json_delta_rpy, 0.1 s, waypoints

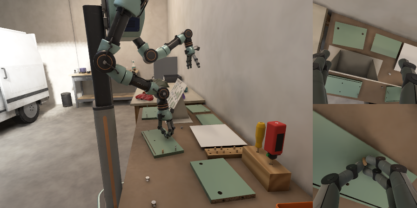R 199 -220 40, 8 -6 -99, 55 -83 10, 0, tips 0 -10 145, 12 10 147, -12 3 144. L 575 160 374, 21 -9 -97, -3 -100 9, 126, tips 0 75 145, 12 -74 147, -12 -74 147. Base. Camera -124 -1085 458, 29 92 -25, 95 -31 -4

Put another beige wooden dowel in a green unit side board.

{"right": {"position": {"x": 0.3, "y": -0.2, "z": -0.2}, "rotation": {"roll": 0.1, "pitch": 0.1, "yaw": -0.5}, "grip": 0.10, "thumb": {"thumb_x": 0.0, "thumb_y": -6.6, "thumb_z": 1.0}, "index": {"index_x": 0.0, "index_y": 4.5, "index_z": 0.1}, "middle": {"middle_x": 0.0, "middle_y": 10.5, "middle_z": 2.2}}, "left": {"position": {"x": -0.4, "y": 0.6, "z": 0.3}}}
